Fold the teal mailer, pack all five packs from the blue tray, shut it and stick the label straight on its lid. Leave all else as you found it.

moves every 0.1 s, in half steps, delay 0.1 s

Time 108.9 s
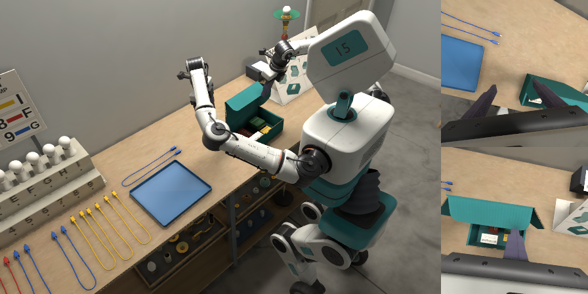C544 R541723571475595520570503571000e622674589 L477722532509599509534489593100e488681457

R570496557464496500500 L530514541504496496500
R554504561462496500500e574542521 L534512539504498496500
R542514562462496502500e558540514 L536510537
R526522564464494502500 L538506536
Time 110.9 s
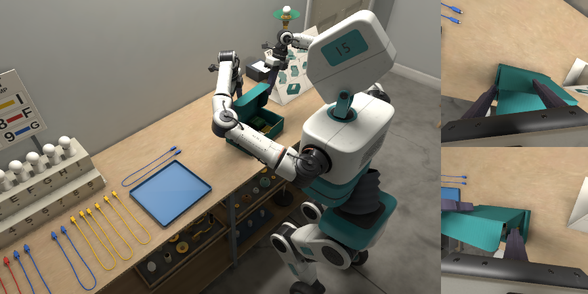C544 R545731581473593474566537565000e635690596 L508727553512599512532485593101e495682474

R529536469 L529534469e481510470
R526540473 L526544473e484516476
R522544478 L520550482498502498500
R518546480 L515550486
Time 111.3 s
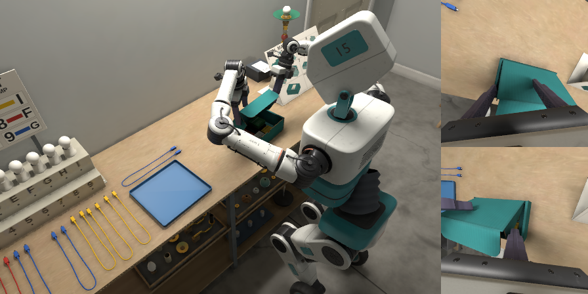C544 R551739575473593474566537565000e642693597 L513735547512599513532484594101e491684467

R517548484 L509550491
R519544486 L505546493
R541514486500500502500 L502528498
R564476482502502504500
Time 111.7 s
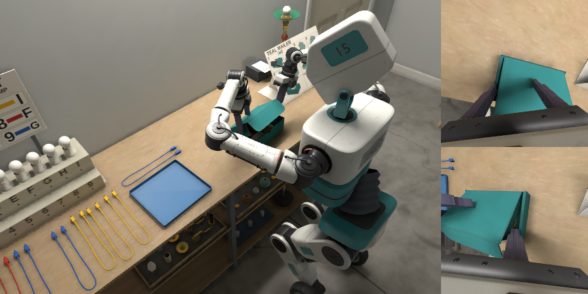C544 R556749571473593474566537565000e647697598 L515744545512598512532484593101e489689465

R563454462505504508500e569484489 L498502502496508504500
R544452441507504509500e549480489 L494500505493518509500
R515460428507506511500e521478494 L492500505491522511500
R489470425505506514500 L492502505489522513500
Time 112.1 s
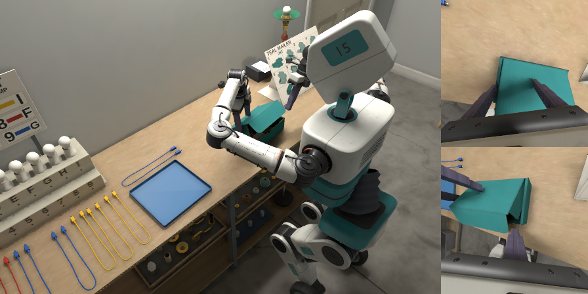C544 R567739561466592479565539565000e660695596 L515744546510599509540488591100e490688467

R458482426503504512500 L492502505489520513500
R437492432503504512500 L492502505489520513500
R427498433501504512500 L492502505489522511500
R434500438499504512500e421480498 L492502503491520511500
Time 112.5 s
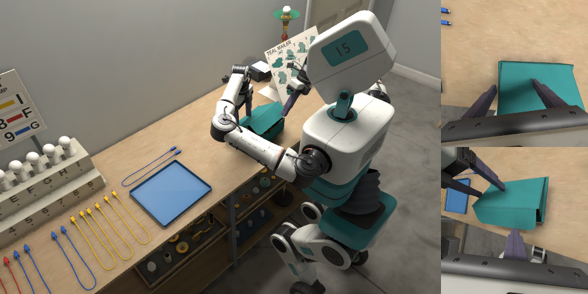C544 R557736546457589484564542564000e651690596 L513744547502600501554498584100e493686474

R458502462e453484497 L494502501495512509500
R485500487
R498498500500500502500
hold
